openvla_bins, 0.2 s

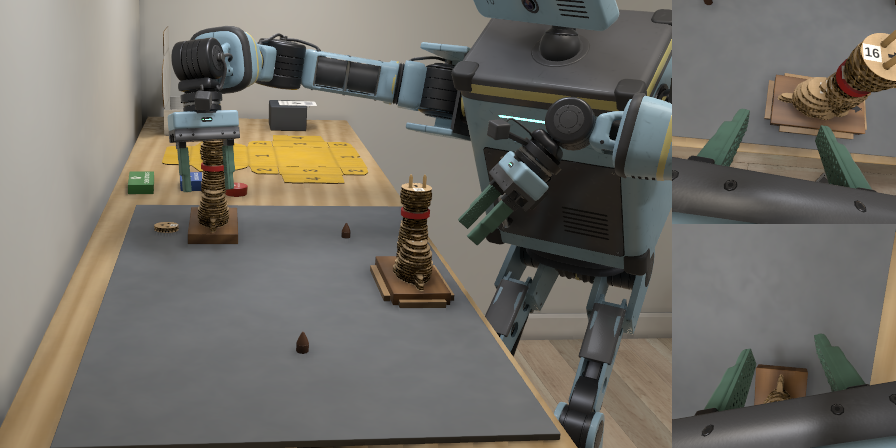R -216 -68 1468, 7 100 5, -92 9 -39, 62. L 206 4 1307, -66 72 21, -3 -30 95, 70. Base. Camera 515, 4 -95 -30

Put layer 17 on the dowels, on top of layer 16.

92 129 150 129 100 119 145 132 148 115 126 144 122 163 128 128 128
